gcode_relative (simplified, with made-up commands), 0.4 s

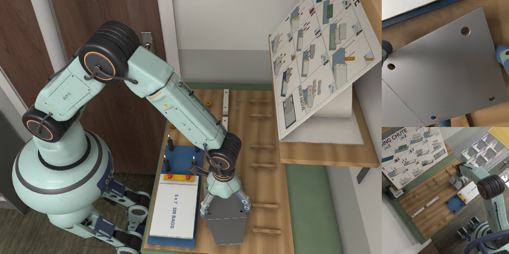R 476 -112 46, 0 0 -100, 74 67 0, 130, tips 0 -75 148, 57 35 150, -67 37 147. Base. Camera 482 -574 932, -12 64 -76, 99 11 -6

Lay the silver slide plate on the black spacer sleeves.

G91 G1 X-1.7 Y1.4 Z20.6 A0.0 B0.0 C0.0 S115.0
M100 (thumb) -1.0 -0.1 0.0
M100 (index) 1.1 -0.3 -0.8
M100 (middle) 0.9 -0.9 -0.1
